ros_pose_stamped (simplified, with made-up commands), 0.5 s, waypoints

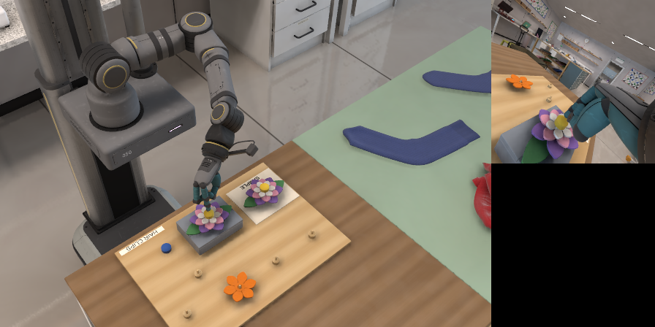R 491 0 92, 36 -28 -89, 24 -89 38, 0, tips 18 37 68, 15 39 104, 5 36 63. Base. Camera 1142 -400 1083, -53 42 -74, 63 78 -1
pose: {position: {x: 0.4912, y: -0.0004, z: 0.0923}, orientation: {x: 0.959, y: 0.155, z: 0.159, w: 0.173}}
gripper: {position: 0.0000}
thumb: {thumb_x: 0.0177, thumb_y: 0.0372, thumb_z: 0.0676}
index: {index_x: 0.0146, index_y: 0.0391, index_z: 0.1042}
middle: {middle_x: 0.0053, middle_y: 0.0363, middle_z: 0.0625}
base: {forward: 0.0000, left: 0.0000, turn_left: 0.000}

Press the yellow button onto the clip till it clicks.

pose: {position: {x: 0.4367, y: -0.0007, z: 0.1692}, orientation: {x: 0.960, y: 0.155, z: 0.160, w: 0.172}}
thumb: {thumb_x: 0.0175, thumb_y: 0.0370, thumb_z: 0.0678}
index: {index_x: 0.0146, index_y: 0.0401, index_z: 0.1042}
middle: {middle_x: 0.0050, middle_y: 0.0371, middle_z: 0.0623}
